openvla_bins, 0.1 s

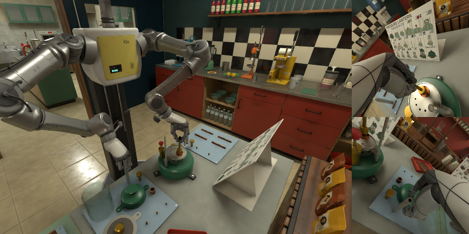R -237 233 777, 1 88 48, 74 31 -59, 15, tips 15 28 134, 17 73 135, 7 47 80, -11 43 71. L 18 112 827, 0 88 48, -99 6 -9, 1, tips 17 -42 134, 26 -58 135, 7 -60 134, -11 -46 60. Base. Camera 700, 0 -88 -48

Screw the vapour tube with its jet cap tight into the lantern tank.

128 128 128 128 128 128 37 128 128 128 128 128 128 128 128 128 128 128 128 127 129 127 128 128 128 0 128 128 128 128 128 128 128 127 129 128 128 128 128 128 128
